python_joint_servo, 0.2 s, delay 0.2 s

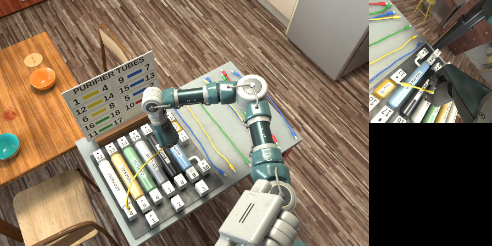R joints 97 59 -104 92 -69 93 50, 488 -288 948, 28 -5 -96, -90 32 -28, 12, tips 15 28 124, 15 66 126, 7 43 75, -10 40 66, -21 39 60. Torso joints 690. Base. Camera 132 190 2092, 25 -43 -87, -87 -49 -1
arm.servo_j([1.701, 1.026, -1.819, 1.602, -1.206, 1.630, 0.876])
arm.gripper.move(0.012)
arm.move_thumb(0.015, 0.028, 0.124)
arm.move_index(0.015, 0.066, 0.126)
arm.move_middle(0.007, 0.043, 0.075)
arm.move_ring(-0.010, 0.040, 0.066)
arm.move_little(-0.021, 0.039, 0.060)
torso.move(0.690)
base.move(0.000, 0.000, 0.000)

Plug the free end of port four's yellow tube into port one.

arm.servo_j([1.676, 0.978, -1.917, 1.528, -1.349, 1.701, 0.807])
arm.gripper.move(0.013)
arm.move_thumb(0.015, 0.027, 0.124)
arm.move_index(0.015, 0.066, 0.125)
arm.move_middle(0.006, 0.044, 0.075)
arm.move_little(-0.021, 0.039, 0.059)
